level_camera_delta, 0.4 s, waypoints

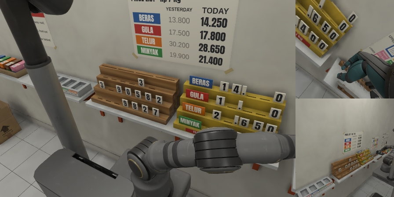R 463 621 467, 4 100 5, 57 -6 82, 7, tips 13 26 105, 13 53 106, 6 36 62. Base. Camera 1585, -5 57 82, 100 9 0

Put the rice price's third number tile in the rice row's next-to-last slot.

R379477603500500500500t500500500i500500500m500500500
